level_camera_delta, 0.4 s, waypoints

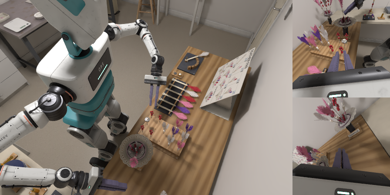R -107 869 128, 87 50 -6, -46 75 -48, 4. L 33 878 573, -11 58 -81, -99 0 14, 18. Base. Camera 1006, -1 82 58, 100 1 0

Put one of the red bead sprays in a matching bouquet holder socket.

R500500500500500500503 L498531489499500500500 B500500500
